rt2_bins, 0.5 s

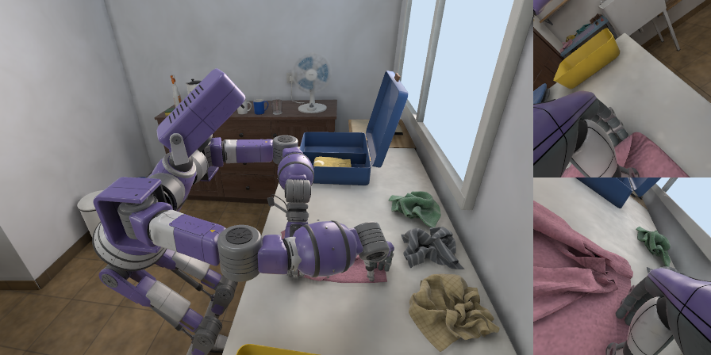R 699 -86 16, 7 -1 -100, 35 94 2, 33, tips 15 22 124, 21 71 125, 4 70 125, -13 70 122. L 469 -103 15, 0 1 -100, -8 100 1, 38, tips 15 -19 124, 21 -72 125, 4 -72 125, -12 -72 122. Base. Camera 589 -750 690, -23 84 -49, 97 22 -7

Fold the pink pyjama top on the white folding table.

0 130 132 127 128 128 128 206 128 130 128 128 122 128 128 122 128 128 120 128 128 133 127 128 128 128 197 127 125 128 128 134 128 128 134 128 128 135 127 128 128 128
